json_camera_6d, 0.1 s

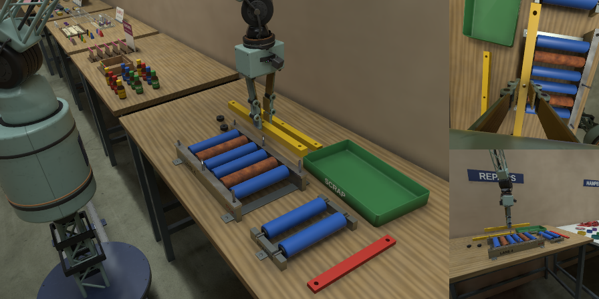R 119 -94 1187, 10 84 54, -86 34 -37, 23. Base. Camera 715, -10 -84 -54
{"arm": {"position": [0.119, -0.094, 1.187], "rotation": [0.496, 0.428, -0.756, -0.863, 0.338, -0.374], "gripper": 0.023}, "base": [0.000, 0.000, 0.000]}

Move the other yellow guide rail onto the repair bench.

{"arm": {"position": [0.122, -0.108, 1.221], "rotation": [0.495, 0.427, -0.757, -0.864, 0.337, -0.375], "gripper": 0.000}, "base": [0.000, 0.000, 0.000]}
